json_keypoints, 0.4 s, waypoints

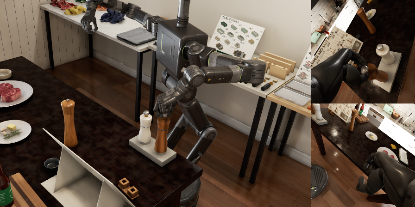R 371 -399 302, -16 20 -97, 76 64 0, 15, tips 17 26 107, 18 68 107, 6 44 74, -10 40 66, -21 39 60. L 317 474 239, 0 0 -100, -95 31 0, 18, tips 15 -29 124, 24 -62 125, 6 -61 125, -10 -41 57, -22 -41 52. Base. Camera 941 1566 1056, -40 -76 -52, -90 43 7
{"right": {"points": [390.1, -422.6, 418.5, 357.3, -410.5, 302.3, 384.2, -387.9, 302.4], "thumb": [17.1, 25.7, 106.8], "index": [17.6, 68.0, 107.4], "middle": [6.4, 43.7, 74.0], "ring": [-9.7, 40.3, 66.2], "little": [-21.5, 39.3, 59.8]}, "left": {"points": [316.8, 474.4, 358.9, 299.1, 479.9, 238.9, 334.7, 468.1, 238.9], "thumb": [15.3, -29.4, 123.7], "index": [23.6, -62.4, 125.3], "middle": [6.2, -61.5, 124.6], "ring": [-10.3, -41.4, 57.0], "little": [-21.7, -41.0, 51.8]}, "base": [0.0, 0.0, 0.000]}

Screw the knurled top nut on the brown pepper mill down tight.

{"right": {"points": [390.5, -422.4, 418.3, 357.7, -410.9, 302.1, 383.9, -388.0, 302.2], "thumb": [17.2, 25.7, 106.0], "index": [17.6, 68.1, 107.4], "middle": [6.4, 43.8, 73.3], "ring": [-9.5, 40.4, 66.1], "little": [-21.4, 38.7, 59.1]}, "left": {"points": [316.1, 474.2, 359.2, 312.1, 484.7, 239.1, 321.7, 463.2, 239.2], "thumb": [16.2, -44.9, 118.9], "index": [22.5, -53.9, 122.4], "middle": [6.1, -55.5, 122.0], "ring": [-10.6, -41.7, 56.9], "little": [-21.6, -42.0, 50.8]}, "base": [0.1, 0.3, 0.000]}
